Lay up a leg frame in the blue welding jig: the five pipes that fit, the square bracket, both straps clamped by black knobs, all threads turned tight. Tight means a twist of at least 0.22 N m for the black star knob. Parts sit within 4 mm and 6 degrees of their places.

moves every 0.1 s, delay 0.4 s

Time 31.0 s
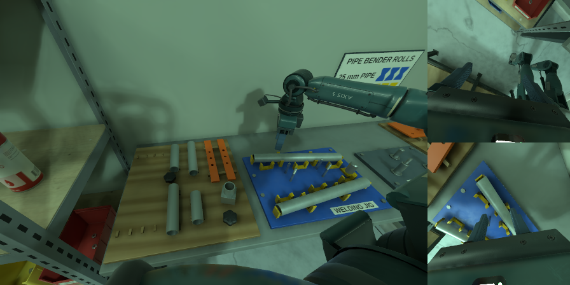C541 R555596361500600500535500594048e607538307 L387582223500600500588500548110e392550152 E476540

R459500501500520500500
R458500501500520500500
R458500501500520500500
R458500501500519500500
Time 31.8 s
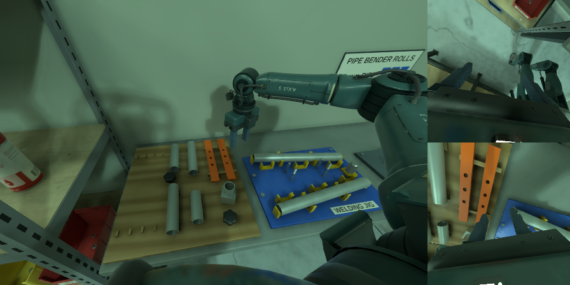C541 R520596362500600500580500559048e585535324 L386581223500600500588500548110e392550152 E476540

R459505502500519500500
R458508501500513500500e459500506
R459511501
R466511501501501500500
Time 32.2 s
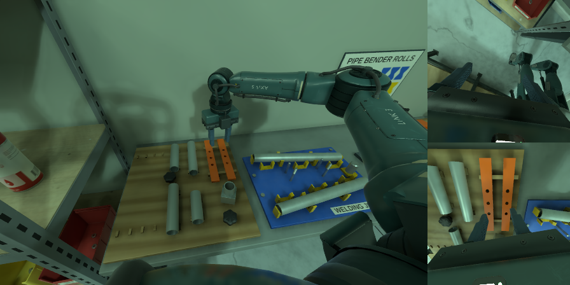C541 R502596363500600500594500535048e570535329 L387581223500600500588500548110e392550152 E476540

R476510501
R488505501
R496502500
hold
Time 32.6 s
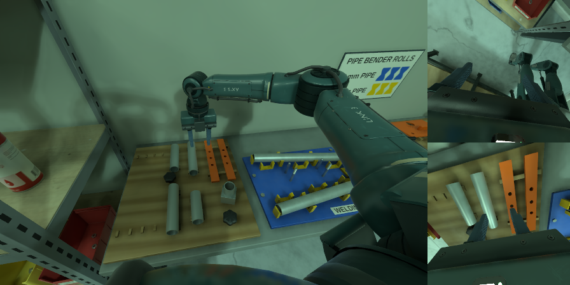C541 R485599363500600499599500517048e553536332 L386581223500600500588500548110e392550152 E476540

hold
hold
hold
R501500501
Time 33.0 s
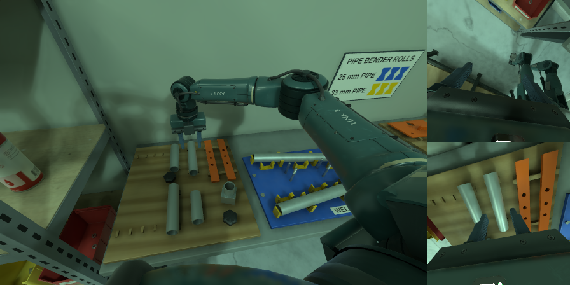C541 R479602363500600500599500516048e547538332 L387581223500600500588500548110e392550152 E476540

hold
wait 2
R499510500
R499520500
R499527500
